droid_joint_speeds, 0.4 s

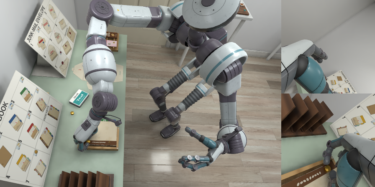R joints 138 14 -110 90 -116 61 -102, 836 141 832, 0 -1 -100, 99 17 0, 0, tips 12 42 133, 38 68 135, 9 55 94. L joints 17 23 50 142 81 -44 63, 515 418 1033, 65 -76 8, -75 -65 -13, 119, tips 21 13 152, 30 -130 154, 6 -130 154. Torso joints 281. Base. Camera 928 509 1773, -41 -42 -81, -84 52 15

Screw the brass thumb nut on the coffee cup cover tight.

[0.00, 0.00, 0.00, 0.00, 0.00, 0.00, 0.00, 1.00, 0.012, 0.003, 0.000, -0.009, -0.003, -0.003, 0.000, 0.000, 0.000, 0.00, 0.00, 0.00, 0.00, 0.00, 0.00, 0.00, 0.00, 0.000, 0.000, 0.000, 0.000, 0.000, 0.000, 0.000, 0.000, 0.000, 0.000, 0.000, 0.000, 0.000]
